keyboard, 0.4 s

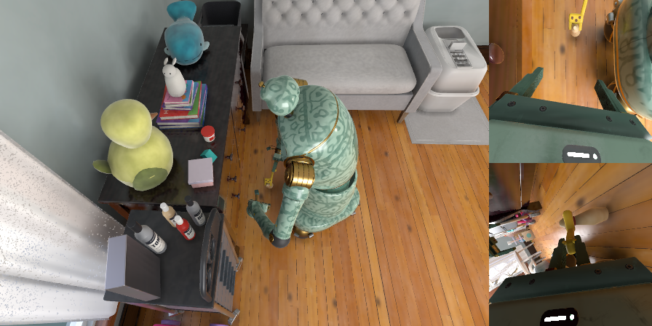R 100 1657 979, -31 62 -72, 21 78 58, 17. L -3 1547 680, 14 83 54, 96 1 -27, 100. Camera 1833, -5 84 53, 100 6 0

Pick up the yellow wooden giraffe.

R> a1 r4 s3 k2 j1 x17
